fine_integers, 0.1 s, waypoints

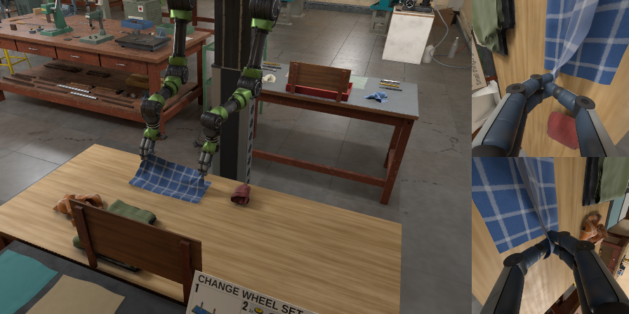R 613 -158 904, 63 0 -78, 78 0 63, 0, tips 0 -2 144, 12 3 147, -12 3 147. L 614 148 903, 62 0 -78, -78 0 -62, 0, tips 0 -2 142, 12 -4 148, -12 0 145. Base. Camera 1833 748 1832, -80 -29 -53, -36 93 3
61337,-15798,90352,18292,18321,6409,0,0,-241,14422,1152,311,14704,-1151,308,14744,61379,14765,90265,-18325,18317,-6418,0,0,-192,14243,1152,-419,14794,-1151,-42,14510,0,0,0

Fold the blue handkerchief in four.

60497,-15828,89336,18501,18501,6212,0,0,2441,12644,1152,-2060,13374,-1151,-2161,13293,60522,14766,89255,-18491,18502,-6156,63,0,-2419,12672,1151,2039,13381,-1152,1890,13376,55,-28,-2
